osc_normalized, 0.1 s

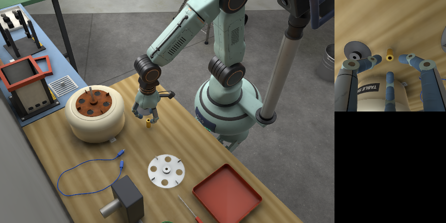R 334 -46 76, 0 0 -100, 87 49 0, 41, tips 0 -29 146, 25 14 146, -25 14 147. Base. Camera 720 540 955, -41 -49 -77, -80 60 4

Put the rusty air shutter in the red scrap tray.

[0.010, -0.007, 0.139, -0.010, -0.049, -0.008, 0.42, 0.000, 0.000, 0.000, 0.000, 0.000, 0.000, 0.000, 0.000, 0.000, 0.000, 0.000, 0.000]
